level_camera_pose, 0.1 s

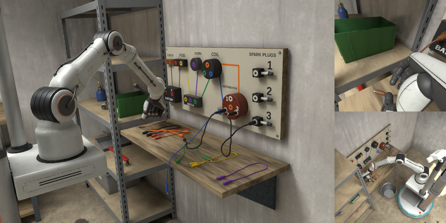R -166 501 1711, -45 88 12, 32 3 95, 9, tips 24 45 155, 25 90 157, 9 61 105, -14 57 94, -30 55 85. Base. Camera 1315, -2 26 97, 100 7 0
R459625678455588512532503595009t500500500i500500500m500500500r500500500l500500500 B500500500

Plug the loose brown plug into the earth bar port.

R459631678459591512527500596009t500499500i500500501l501499499
